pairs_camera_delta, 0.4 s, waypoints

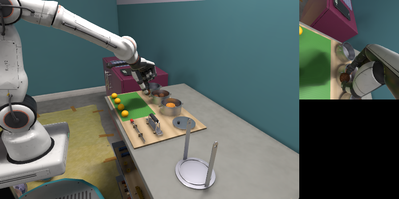R -15 -57 1000, 33 86 40, 18 -47 86, 12, tips 22 43 177, 22 89 178, 10 63 92, -15 59 82, -31 58 74. Base. Camera 508, 0 -89 -45

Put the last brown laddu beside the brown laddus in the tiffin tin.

position x=+87 y=-9 z=+31 rotation rx=+0.4 ry=+7.9 rz=+2.9 grip=-12 thumb thumb_x=+1 thumb_y=+5 thumb_z=-1 index index_x=+0 index_y=-6 index_z=-1 middle middle_x=+0 middle_y=-1 middle_z=+1 ring ring_x=+0 ring_y=+0 ring_z=+0 little little_x=+1 little_y=+0 little_z=+0 | base forward=+0 left=+0 turn_left=+0.0
